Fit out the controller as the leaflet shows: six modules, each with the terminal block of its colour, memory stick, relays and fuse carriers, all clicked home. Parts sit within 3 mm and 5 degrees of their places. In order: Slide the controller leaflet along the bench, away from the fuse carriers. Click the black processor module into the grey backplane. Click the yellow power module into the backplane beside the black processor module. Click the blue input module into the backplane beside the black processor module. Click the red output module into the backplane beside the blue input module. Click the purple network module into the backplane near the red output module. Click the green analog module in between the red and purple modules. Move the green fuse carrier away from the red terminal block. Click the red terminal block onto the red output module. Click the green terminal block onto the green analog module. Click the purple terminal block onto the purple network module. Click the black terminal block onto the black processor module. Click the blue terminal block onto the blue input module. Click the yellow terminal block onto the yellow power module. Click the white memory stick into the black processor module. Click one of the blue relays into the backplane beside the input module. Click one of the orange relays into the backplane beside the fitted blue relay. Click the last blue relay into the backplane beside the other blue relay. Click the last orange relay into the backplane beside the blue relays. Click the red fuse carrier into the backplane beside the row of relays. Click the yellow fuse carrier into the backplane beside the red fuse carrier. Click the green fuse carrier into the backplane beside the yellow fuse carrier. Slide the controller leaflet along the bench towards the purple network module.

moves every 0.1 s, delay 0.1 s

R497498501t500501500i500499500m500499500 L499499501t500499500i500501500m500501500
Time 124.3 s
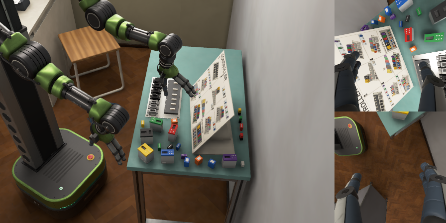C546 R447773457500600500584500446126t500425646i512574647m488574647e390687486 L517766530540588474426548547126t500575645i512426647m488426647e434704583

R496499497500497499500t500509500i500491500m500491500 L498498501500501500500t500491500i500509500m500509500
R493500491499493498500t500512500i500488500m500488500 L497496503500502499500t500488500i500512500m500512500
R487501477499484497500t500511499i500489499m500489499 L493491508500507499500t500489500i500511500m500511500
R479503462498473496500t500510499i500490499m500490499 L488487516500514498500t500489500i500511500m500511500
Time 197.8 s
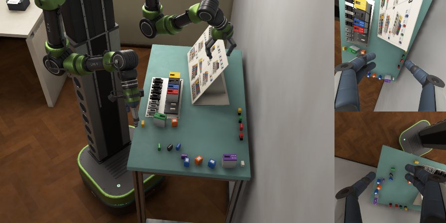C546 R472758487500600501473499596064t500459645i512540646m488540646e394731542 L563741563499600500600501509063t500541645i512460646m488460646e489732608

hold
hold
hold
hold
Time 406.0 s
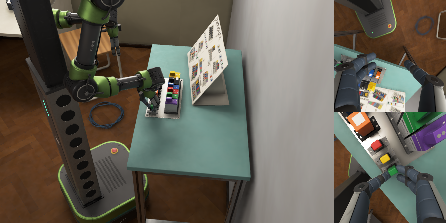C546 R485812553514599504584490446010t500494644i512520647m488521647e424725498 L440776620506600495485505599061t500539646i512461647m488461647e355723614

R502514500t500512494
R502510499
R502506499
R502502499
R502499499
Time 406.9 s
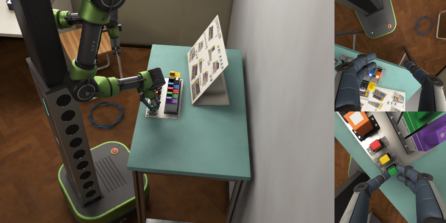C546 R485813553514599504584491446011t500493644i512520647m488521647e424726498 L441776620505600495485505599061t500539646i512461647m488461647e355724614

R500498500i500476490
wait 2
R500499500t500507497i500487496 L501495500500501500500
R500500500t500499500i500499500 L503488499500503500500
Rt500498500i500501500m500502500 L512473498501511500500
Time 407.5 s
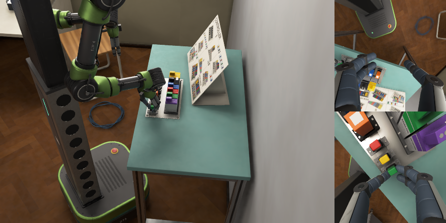C546 R485812553514599504584491446011t500493644i512520647m488521647e424726498 L440775620505600495485505599061t500539646i512461647m488461647e355724614

R500499500t500498500i500503500m500503500 L522461497501520501500
R500493500t500497500i500503500m500505500 L534451496502530502500
R500484500500498499500t500487500i500507499m500508500 L542448495502536502500
R504472500501488498500t500482500i500508499m500509500 L546449494503540502500
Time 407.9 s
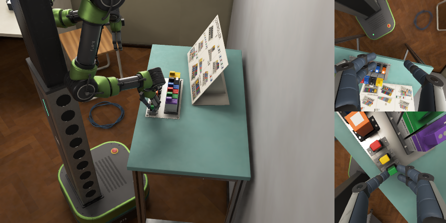C546 R485812553514599504584491446017t500490645i512523648m488524647e424726498 L446765619504600495503505600061t500539646i512461647m488461647e360726614

R509462501502476496500i500504499m500504500 L547451493503542501500
R513457501502465492500t500492501i500500499m500499500 L546455493503542500500
R515457502502458489500m500496500 L544459494503540500500
R515460502502455486500i500499500 L537469496503534500500
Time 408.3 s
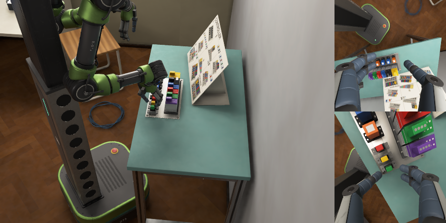C546 R488801554517598509593488465040t500473645i512528647m488530647e423725498 L461748617500600497547502588061t500539646i512461647m488461647e377731612

R515463502502455484500 L528478497502527500500
R514466502501455483500 L517489498501517499500
R513469501499455481500 L509495498501509499500
R512471501497455481500
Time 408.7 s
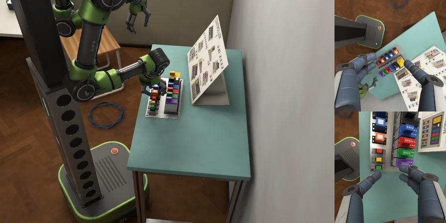C546 R493789555525594523595471513039t500472646i512527647m488527647e424725497 L472740616499600500574501568061t500539646i512461647m488461647e388732611

R511473501495456480500 L500500499500501500500
R511475502493456481500
R511476502490456482500
R511477502487456484500
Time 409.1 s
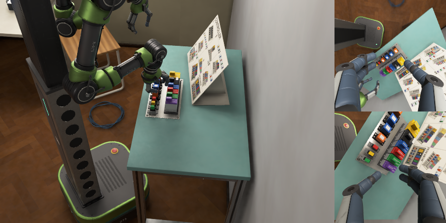C546 R497779555531589533568455557039t500472646i512527647m488527647e424724494 L473740615500600500576500565061t500539646i512461647m488461647e389732611

R511477503485456485500
R512477503483457486500
R512477503481457488500
R512476503478458489500
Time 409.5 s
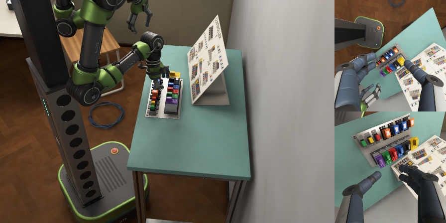C546 R501772556529589535523458588039t500472646i512527647m488527647e429725491 L473740615500600500576500565061t500539646i512461647m488461647e389732611

R513474504477458491500
R514473504475458494500
R515470505475458497500
R517468505476458501500
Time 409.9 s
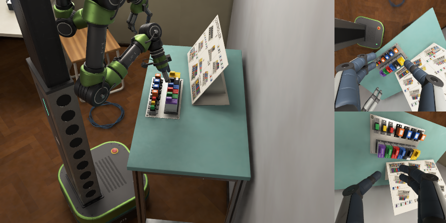C546 R506764557524594525474481595039t500472646i512527647m488527647e436728494 L473740615500600500576500565061t500539646i512461647m488461647e389732611

R518466505477457503500
R520465504480456505500
R520465504484455506500
R520466503488454507500
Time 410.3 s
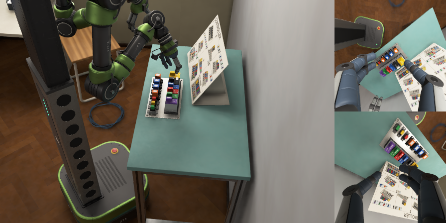C546 R511753559513599509432503574039t500472646i512527647m488527647e443731503 L473740615500600500576500565061t500539646i512461647m488461647e389732611

R519468503491454507500
R516473502494457505500
R513479502497464504500
R508488501498475502500
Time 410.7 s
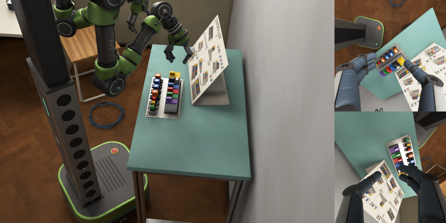C546 R518743560502600501405502531039t500472646i512527647m488527647e448732511 L473740615500600500576500565061t500539646i512461647m488461647e389732611

R504494500499485501500
R501498500
hold
hold
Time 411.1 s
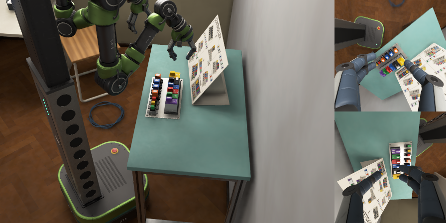C546 R520740560500600500400500509039t500472646i512527647m488527647e450732513 L473740615500600500576500565061t500539646i512461647m488461647e389732611

hold
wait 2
R497499499
hold
hold
